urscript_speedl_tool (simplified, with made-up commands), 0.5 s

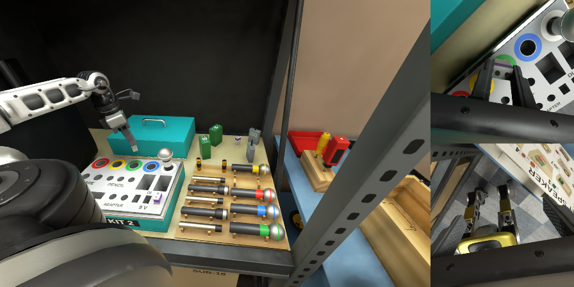R 276 179 -17, 0 100 0, 73 0 -68, 110. L -299 331 487, 17 98 12, 53 1 -85, 25. Base. Head 43 35. Camera 1345, 0 58 81, 100 0 0

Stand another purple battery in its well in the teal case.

right: speedl(in_tool([0.000, 0.000, 0.000, 0.00, 0.00, 0.00]), a=5)
right: rq_move(0)
left: speedl(in_tool([-0.021, 0.224, 0.017, -0.15, 0.00, 0.70]), a=5)
left: rq_move(255)
set_base([0.000, 0.000, 0.000])
set_head([0.00, 0.00])
